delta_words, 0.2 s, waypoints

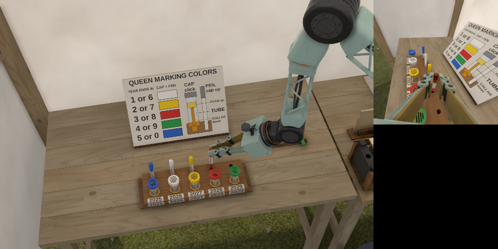R 27 1375 999, -75 63 21, 27 0 96, 13. Base. Camera 1540, -5 77 64, 100 6 0

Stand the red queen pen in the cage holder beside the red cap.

R down 6 close 6 B500500500
